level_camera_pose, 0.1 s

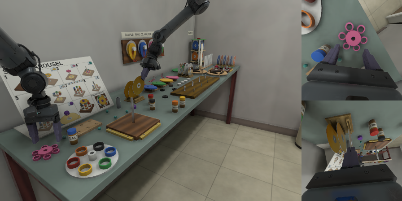R -58 244 1064, -42 74 -53, 82 6 -57, 0. L -390 343 564, 1 100 -8, -99 0 -11, 71. Base. Camera 1164, -1 35 94, 100 3 0
R485561516458574447582506443000 L402586391501600492401500489071 B500500500

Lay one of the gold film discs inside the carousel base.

R486556515456570444578499438000 L403586391
